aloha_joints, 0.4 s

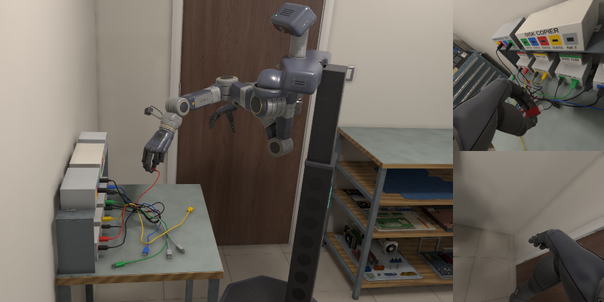R joints 27 5 -3 128 14 -98 -17, 390 -280 133, 0 0 -100, 100 0 0, 96, tips 15 -12 123, 21 106 124, 4 106 125, -13 107 122, -28 104 102. L joints -40 86 96 107 -93 -48 21, 437 396 175, 7 0 -100, -11 -99 -1, 11, tips 15 -33 124, 24 -60 125, 7 -60 126, -10 -43 56, -22 -41 51. Torso joints 661. Base. Camera -224 1760 834, 26 -90 -36, -95 -30 8
[-0.704, 1.500, 1.678, 1.872, -1.621, -0.844, 0.367, 0.12, 0.015, -0.033, 0.124, 0.024, -0.060, 0.125, 0.007, -0.060, 0.126, -0.010, -0.043, 0.056, -0.022, -0.041, 0.051, 0.469, 0.088, -0.059, 2.237, 0.252, -1.712, -0.293, 1.00, 0.015, -0.012, 0.123, 0.021, 0.106, 0.124, 0.004, 0.106, 0.125, -0.013, 0.107, 0.122, -0.028, 0.104, 0.102, 0.661, 0.000, 0.000, 0.000]

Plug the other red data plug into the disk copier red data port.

[-0.579, 1.513, 1.538, 1.709, -1.881, -1.036, 0.747, 0.00, 0.018, -0.058, 0.115, 0.022, -0.048, 0.121, 0.006, -0.046, 0.119, -0.010, -0.042, 0.056, -0.022, -0.041, 0.051, 0.469, 0.091, -0.059, 2.238, 0.252, -1.715, -0.292, 1.00, 0.015, -0.012, 0.123, 0.021, 0.106, 0.124, 0.004, 0.106, 0.125, -0.013, 0.107, 0.122, -0.028, 0.104, 0.102, 0.661, 0.000, 0.000, 0.000]
